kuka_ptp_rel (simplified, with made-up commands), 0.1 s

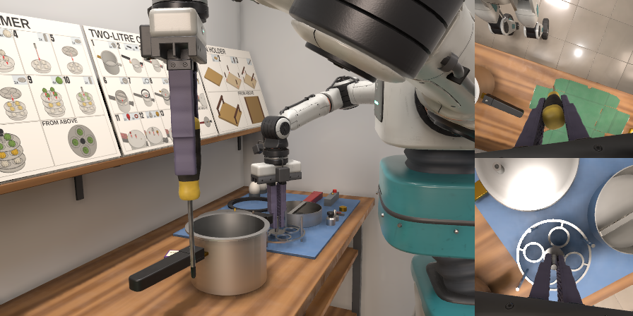R joints 90 64 -107 119 82 -75 -72, 380 -283 52, 0 0 -100, -79 -62 0, 11. L joints 116 66 -86 108 -70 113 -119, 382 330 328, 0 0 -100, -26 97 0, 29. Torso joints 375. Base. Camera 194 789 412, 26 -95 -16, -97 -26 -3

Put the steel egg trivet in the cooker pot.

R: PTP_REL {A1 1.00, A2 0.39, A3 0.85, A4 0.52, A5 1.17, A6 -1.37, A7 -0.15}
R: GRIP(0.4)
L: GRIP(0.2)
